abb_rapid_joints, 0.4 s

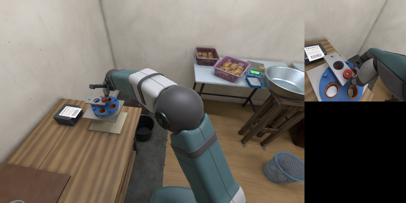R joints -48 34 81 24 31, 500 538 212, -14 30 -94, 91 41 -1, 23, tips 11 19 124, 15 71 125, 6 44 74. Torso joints 536. Base. Camera 19 186 729, 68 12 -72, 18 -98 0
MoveAbsJ [-48.3,34.2,80.7,24.3,30.6], vmax, fine, tool0;
g_MoveTo 22.9;
Set_thumb [10.6,19.4,123.9];
Set_index [15.2,71.0,124.9];
Set_middle [6.2,43.7,73.8];
Set_torso [535.7];
Set_base [0.0,0.0,0.0];

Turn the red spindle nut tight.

MoveAbsJ [-50.6,36.2,77.4,25.3,29.1], vmax, fine, tool0;
g_MoveTo 20.3;
Set_thumb [17.7,23.2,124.2];
Set_index [15.1,72.3,125.5];
Set_middle [6.2,43.1,74.1];
Set_base [0.1,0.0,0.0];
